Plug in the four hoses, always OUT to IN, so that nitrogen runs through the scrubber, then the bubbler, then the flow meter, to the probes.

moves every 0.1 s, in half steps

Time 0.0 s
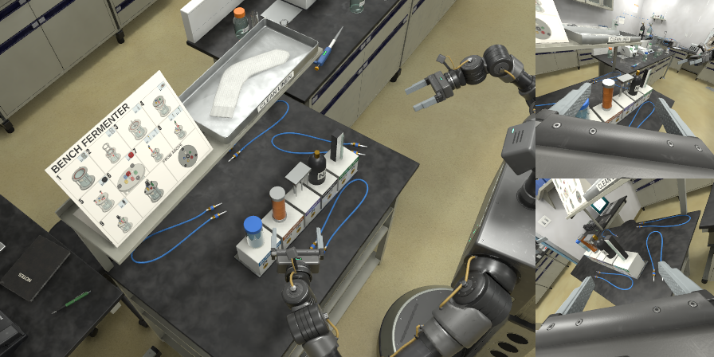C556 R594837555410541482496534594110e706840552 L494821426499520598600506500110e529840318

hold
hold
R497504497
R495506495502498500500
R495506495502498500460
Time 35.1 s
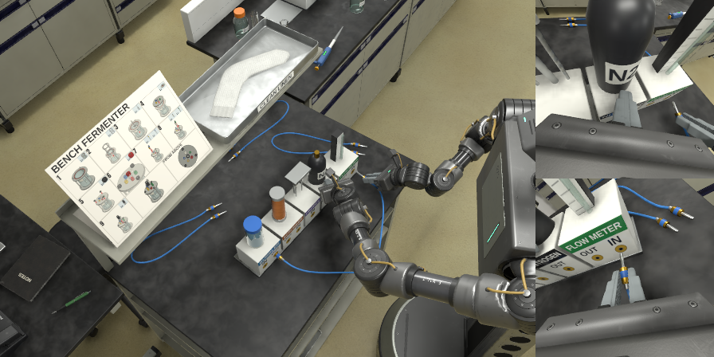C556 R558899518433563540564521573013e655855529 L522882505475561575595500532000e545821393

hold
R493502505
hold
hold
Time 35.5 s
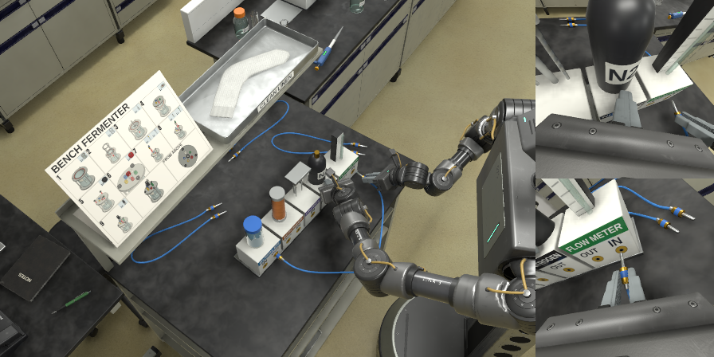C556 R558899519433563540564521573013e654855529 L522882505475561575595500532000e545821393

R495504503495498495500
R495506503491496488500
R493506505486494482500
R492506506484494480500
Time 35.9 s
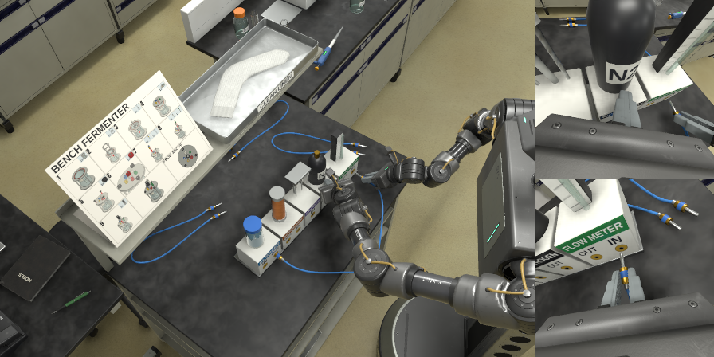C556 R557900519438571534564521574013e653852535 L522882505474561575595500532000e545821393

R491506510486496482500
R489504512490498490500
R484504515495498495500
R482504516
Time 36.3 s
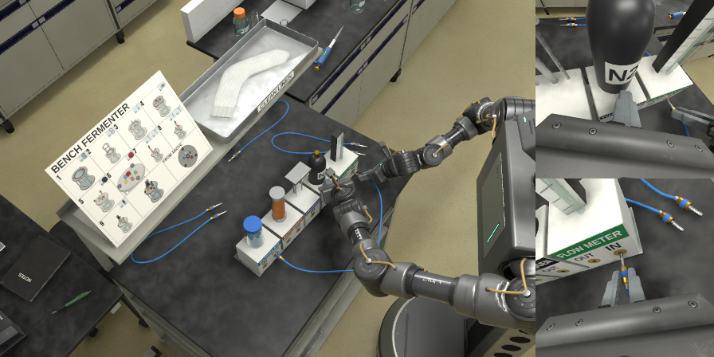C556 R555900521442576529564520574013e653846542 L522882505474561575595500532000e545821393

R482502514
R484504515
R490504510
hold
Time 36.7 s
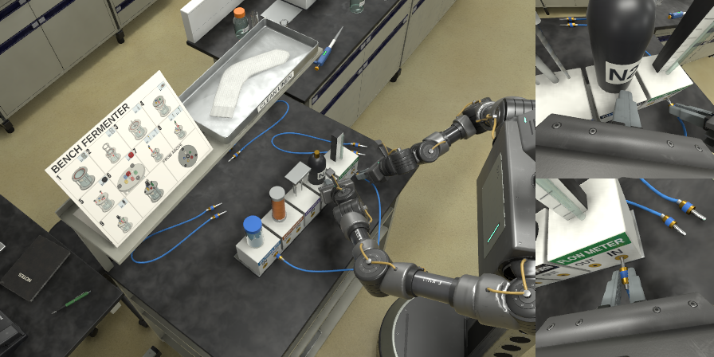C556 R553900522442577529564521574013e652846542 L522882504474561575595500532000e545821393

hold
R492502508
R484502515
R474502523
R469502530
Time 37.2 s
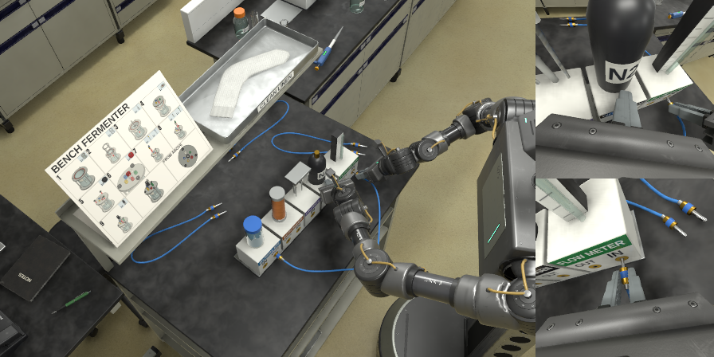C556 R552900523443577528564520574013e652846542 L522882504474561575595500532000e545821393

R466502533
R463502535
R460502538
R458502542
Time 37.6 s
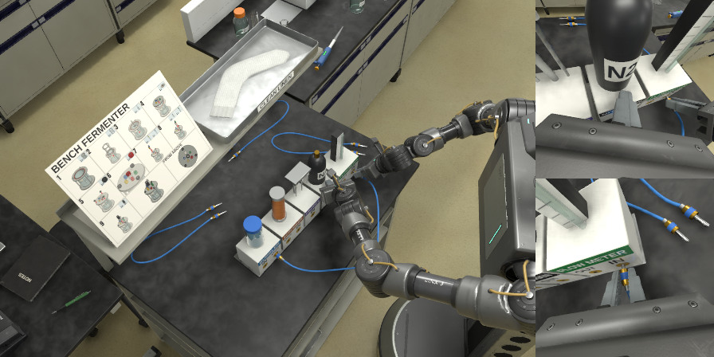C556 R550900525444578527564520574013e651847541 L523882504474561575595500532000e546821393

R460502538
hold
R471502528
R481502520
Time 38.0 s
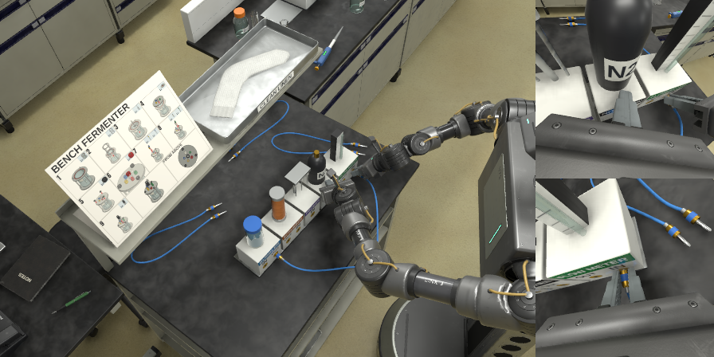C556 R549900526444578528564520574013e650847541 L522882504474561575595500532000e546821393

R489502512
R495502505
R500502498
R500502498
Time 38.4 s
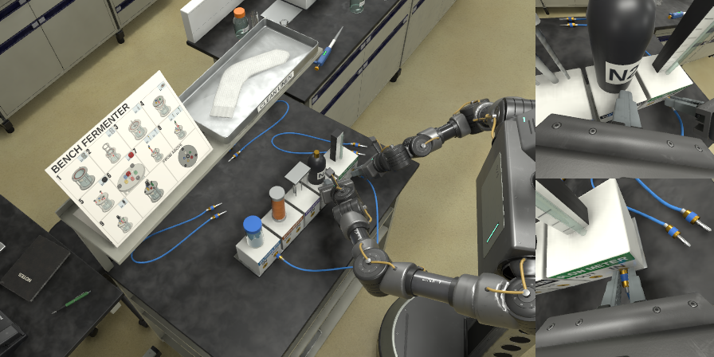C556 R549900526443577529564520574013e650846542 L522882505475561575595500532000e545821393

hold
R500502498
hold
hold
R498502502
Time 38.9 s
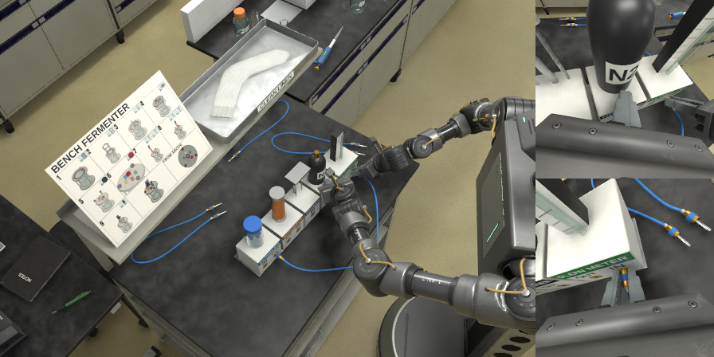C556 R549900526442576529564521574013e650846542 L522882505475561575595500532000e545821393

hold
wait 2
R497504503
hold
hold
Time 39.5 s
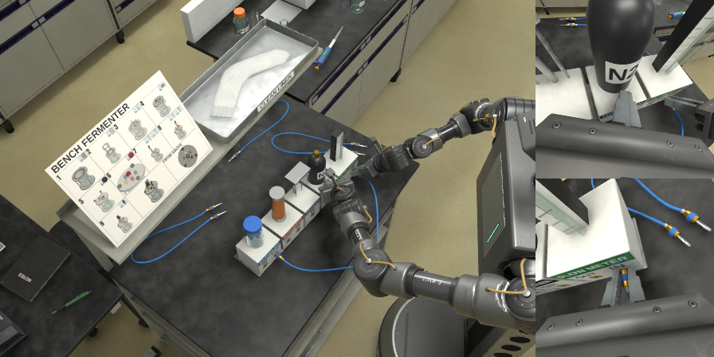C556 R549900526442576529564521574013e650846542 L522882504475561575595500532000e545821393

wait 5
R495504503500500500510
R495504503500500500508
hold
hold
hold
hold
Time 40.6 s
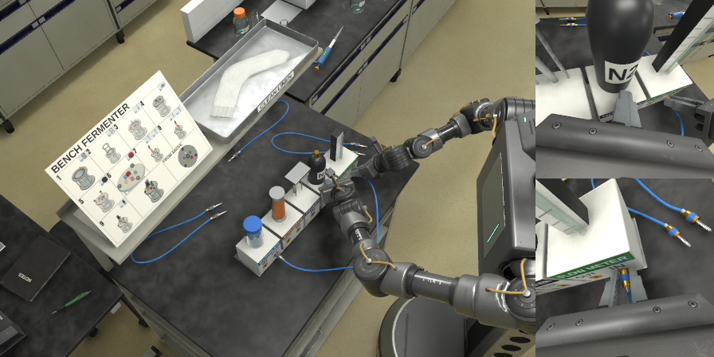C556 R549900526442576529564521574021e650846542 L522882505475561575595500532000e545821393

hold
hold
R498502502 L497534495
R508504494 L497536495
R521506482 L497538495
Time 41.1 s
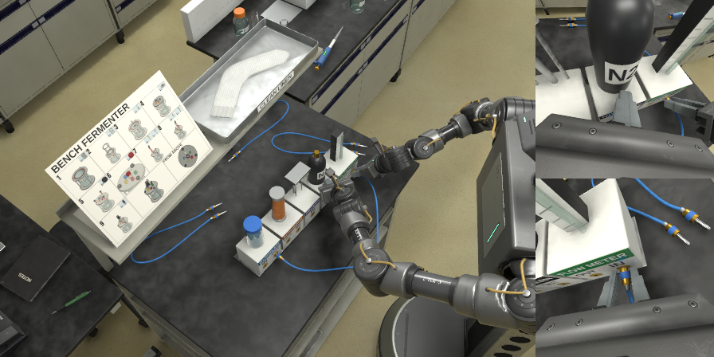C556 R550900525442576529564521574021e650846542 L522882505474561575595500532000e545821393

R524508477 L497542493
R521506480 L497544493
R511506488 L498546491
hold
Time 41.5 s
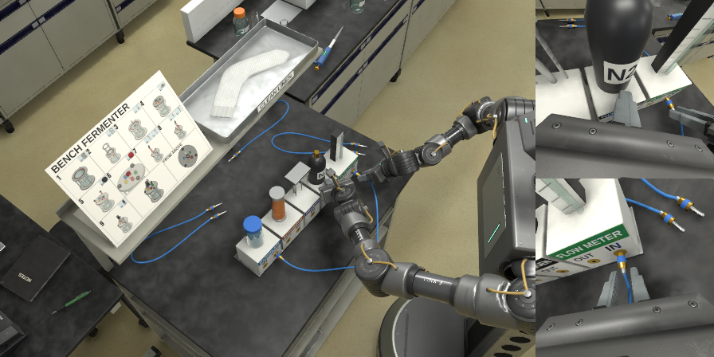C556 R555901521442576529564521574021e652846542 L522882505474560576595500532000e546821393

L495546493
hold
R495506505498500498479
hold
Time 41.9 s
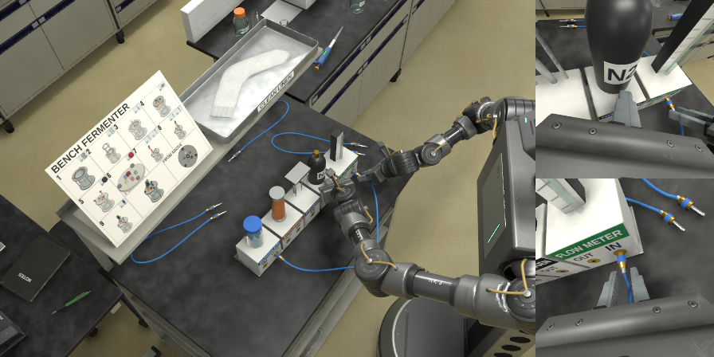C556 R555901521442576529564521574020e652846542 L522882505474560576595500532000e546821393

R495504503
hold
hold
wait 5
R493506505
